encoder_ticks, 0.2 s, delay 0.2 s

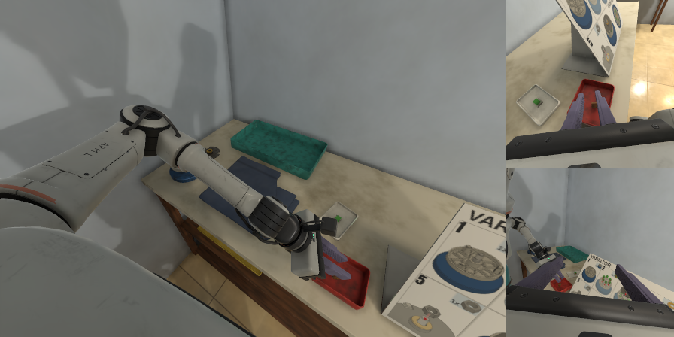R joints 166 28 77 133 -130 -112 2, 207 -379 349, 84 53 -13, 53 -85 2, 128. L joints 82 28 -112 120 -143 31 45, 368 -96 58, 20 -71 -68, -96 -28 0, 27. Torso joints 355. Base. Head 26 44. Camera 144 36 528, 65 31 -69, 44 -90 0
3932,2370,2921,3560,567,770,2070,128,2982,2364,776,3411,426,2403,2560,27,355,0,0,2048,2343,2548

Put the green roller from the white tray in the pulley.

3933,2371,2921,3560,567,771,2069,128,2953,2296,876,3348,410,2659,2784,40,356,0,0,2048,2343,2548
